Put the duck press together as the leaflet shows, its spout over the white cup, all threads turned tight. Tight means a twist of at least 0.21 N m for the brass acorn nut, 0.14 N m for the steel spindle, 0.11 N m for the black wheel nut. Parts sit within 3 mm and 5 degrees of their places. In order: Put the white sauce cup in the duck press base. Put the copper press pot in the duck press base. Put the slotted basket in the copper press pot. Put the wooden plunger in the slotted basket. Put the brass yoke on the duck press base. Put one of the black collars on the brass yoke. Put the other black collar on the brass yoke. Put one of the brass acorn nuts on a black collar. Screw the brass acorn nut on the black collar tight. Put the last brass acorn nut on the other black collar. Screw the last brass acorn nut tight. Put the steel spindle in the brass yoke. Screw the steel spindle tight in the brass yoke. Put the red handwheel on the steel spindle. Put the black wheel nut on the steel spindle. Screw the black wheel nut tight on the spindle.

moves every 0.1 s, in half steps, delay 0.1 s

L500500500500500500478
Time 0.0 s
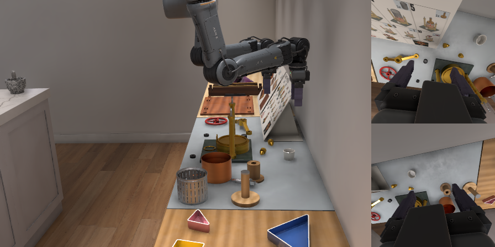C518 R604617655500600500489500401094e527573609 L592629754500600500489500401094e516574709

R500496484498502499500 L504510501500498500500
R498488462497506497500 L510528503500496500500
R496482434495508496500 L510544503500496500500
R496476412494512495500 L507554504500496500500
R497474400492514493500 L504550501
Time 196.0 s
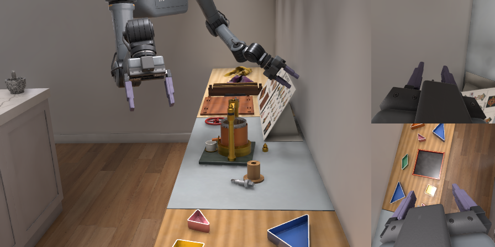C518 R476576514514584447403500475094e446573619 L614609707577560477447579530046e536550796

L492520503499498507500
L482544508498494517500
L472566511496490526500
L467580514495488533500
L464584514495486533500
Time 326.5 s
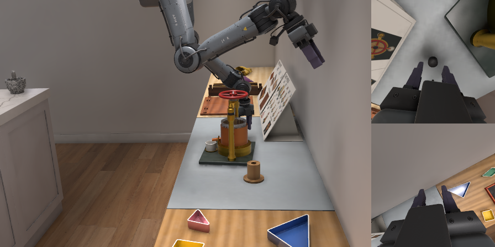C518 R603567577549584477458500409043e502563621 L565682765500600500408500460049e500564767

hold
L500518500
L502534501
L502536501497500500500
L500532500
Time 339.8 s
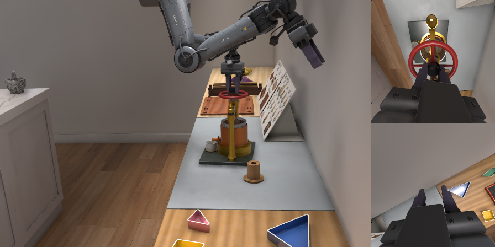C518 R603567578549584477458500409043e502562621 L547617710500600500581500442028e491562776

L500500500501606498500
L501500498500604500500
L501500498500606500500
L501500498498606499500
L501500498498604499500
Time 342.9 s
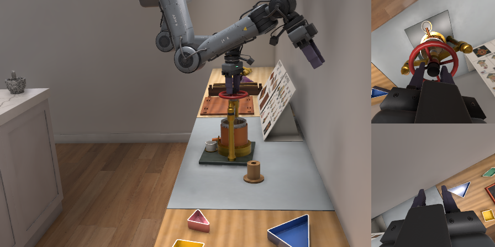C518 R603567578549584477458500409043e502563621 L547617710501600500568500573041e476562751

L502498501499408502500
L500500500500394500500
L500500500500392500500
L500500500500392500500
L500500500500394500500
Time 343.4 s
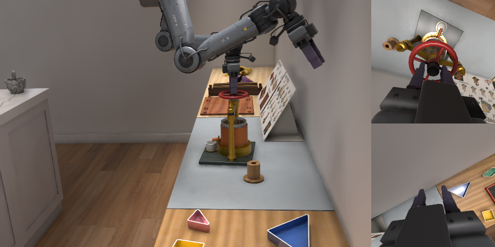C518 R603567578549584477458500409043e502563621 L547617710500600500478500598041e475562758

L500500500500394500500
L500500500500392500500
L500500500500392500500
L500500500500394500500
L500500500500394500500
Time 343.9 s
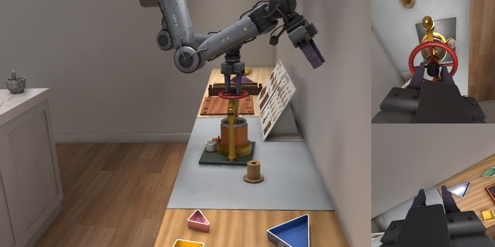C518 R603567578549584477458500409043e502563621 L547617710500600499405500532041e476562765

L500500500500394500500
L500500500500394500500
L502500501500392500500
L500500500500392500500
L500500500500394500500
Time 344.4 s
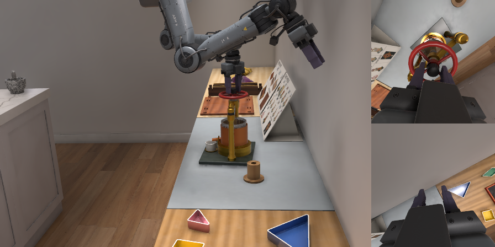C518 R603567578549584477458500409043e502563621 L547617710500600500424500435041e480561771

L500500500500394500500
L500500500500394500500
L500500500500394500500
L502500501499394502500
L500500500499392502500
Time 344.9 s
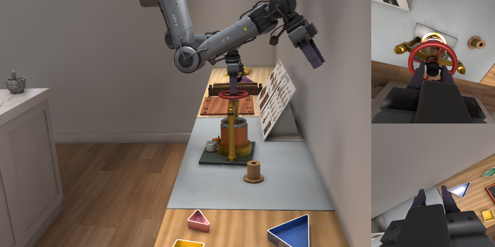C518 R603567578549584477458500409043e502563621 L547617710500600500516499401041e485562775

L498500499500394500500
L500500500500394500500
L502500501500394500500
L500500500500392500500
L500498500500392500500
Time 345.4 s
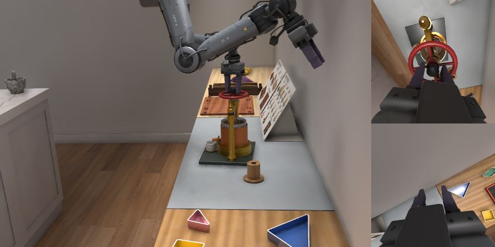C518 R603567578549584477458500409043e502563621 L547617710501600500588499453041e491562776

L500500500500394500500
L500500500500402500500
L500500500500438500500
hold
hold
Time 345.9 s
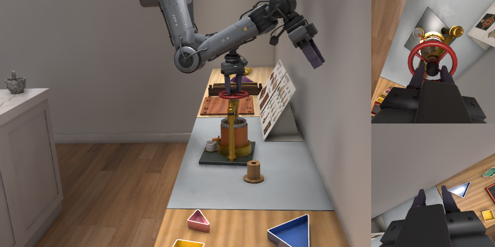C518 R603567578549584477458500409043e502563621 L547617710501600500595499530041e499562777

hold
L501500498500500500460
hold
L500500500
hold
hold
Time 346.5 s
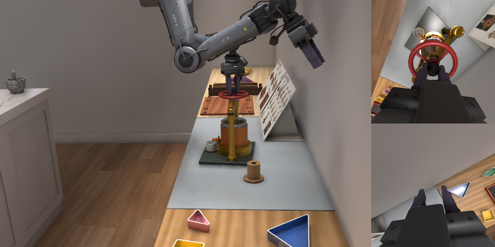C518 R603567577549584477458500409043e502563621 L547617710501600500595499530028e499562777

hold
L502500501500508500500
L502500501500546500500
L502500501500586500500
L502500501500604500500
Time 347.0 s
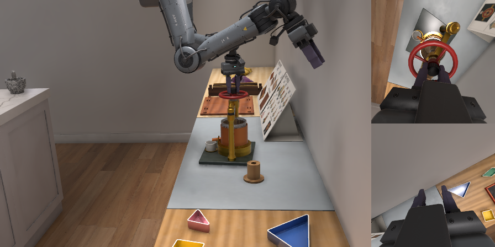C518 R603567578549584477458500409043e502563621 L547617710500600500600499497028e496562777

L502500501500606500500
L502500501500606500500
L502500501500608500500
L502500501501608498500
L503500500501606498500
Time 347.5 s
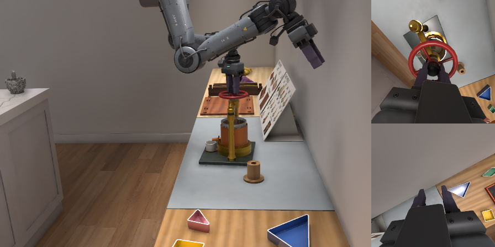C518 R603567578549584477458500409043e502563621 L547617710500600499549499413028e487562776

L504500501500606500500
L503500500500606500500
L503500500501606498500
L503500500500606497500
L503500500498606499500
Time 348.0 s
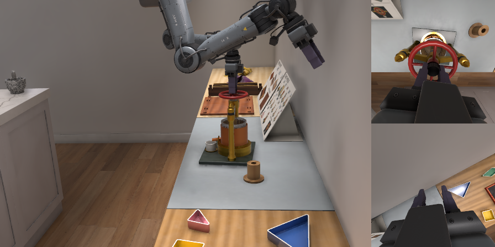C518 R603567578549584477458500409043e502563621 L547617710500600499451500413028e481561772

L503500500501606498500
L503500500500606497500
L503500500498604499500e491500489
L503500500501606498500
L503500500500606497500
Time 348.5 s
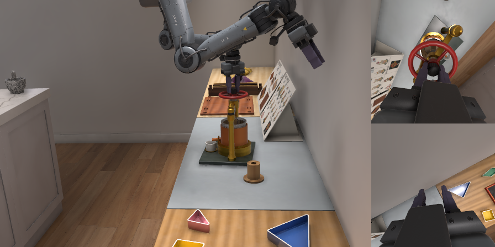C518 R603567578549584477458500409043e502563621 L547617710500600500401500485028e478561769

L503500500498606499500
L501500498498606499500
L501500498498606499500
L501500498498606499500
L501500498498606499500
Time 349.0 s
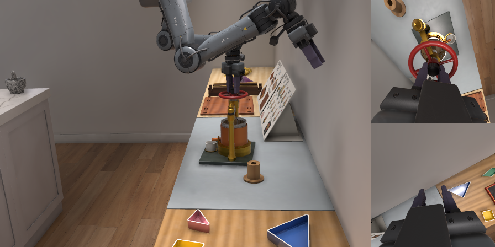C518 R603567578549584477458500409043e502563621 L547617710500600500436500577028e476562763

L501500498498604499500
L501500498498604499500
L500500500498606499500
L500500500498606499500
L500500500500598500513
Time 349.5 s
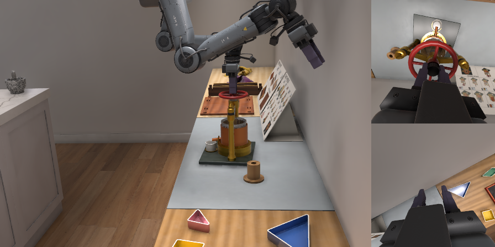C518 R603566577549584477458500409043e502563621 L547617710500600500541500591028e475562754

L502500501500560500500
L502500501498520499500
hold
hold
hold
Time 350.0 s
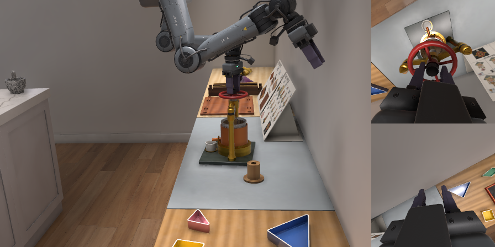C518 R603567578549584477458500409043e502563621 L547617710501600500564500577041e476562752

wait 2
L498500499499456502500
L498500499499412502500
L500500500500396500500
L502500501500394500500
L500500500500396500500
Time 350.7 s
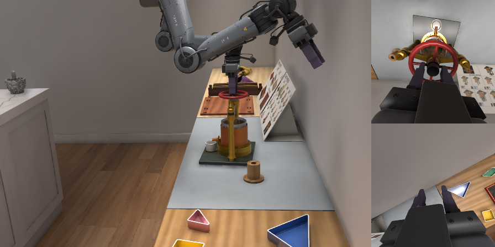C518 R603567578549584477458500409043e502563621 L548617710501600500506500600041e475562757

L498500499500396500500
L500500500500396500500
L500498500500396500500
L500498500500396500500
L500500500500396500500
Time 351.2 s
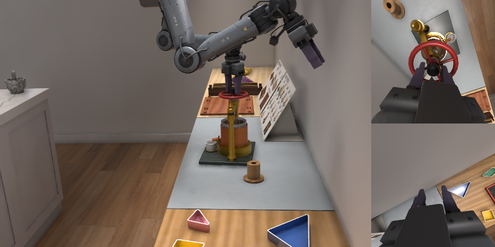C518 R603567578549584477458500409043e502563621 L547617710500600500419500558041e477562765

L500502500500396500500
L500500500500394500500
L500500500500396500500
L500500500500396500500
L500500500500396500500
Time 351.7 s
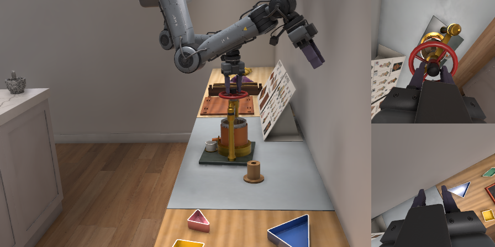C518 R603567578549584477458500409043e502563621 L547617710500600500407500463041e480562771

L500500500498396499500
L500500500498396499500
L500500500499396502500
L500500500499396502500
L500500500500396500500
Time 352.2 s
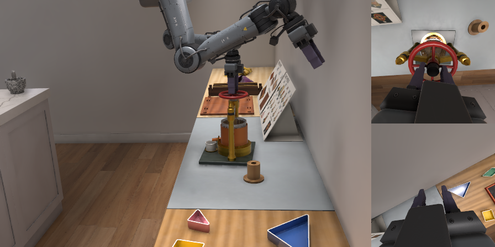C518 R603567578549584477458500409043e502563621 L547617710500600499482499402041e484562774

L499500502500394500500
L500500500500396500500
L498500499499396502500
L501500498499396502500
L498500499500396500500
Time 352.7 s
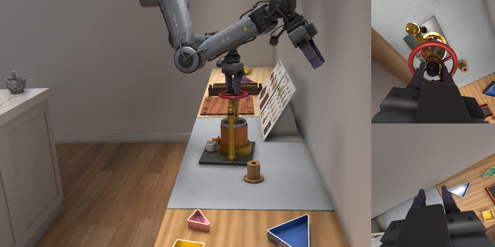C518 R603567578549584477458500409043e502563621 L547617710501600499567499425041e489562776

L500500500500402500500
L502500501500440500500
hold
L500500500502498501500
hold
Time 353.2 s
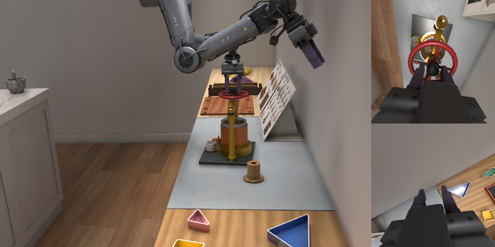C518 R603567578549584477458500409043e502563621 L547617710501600499599499483041e495562777

hold
L500500500500500500460
hold
hold
hold
hold
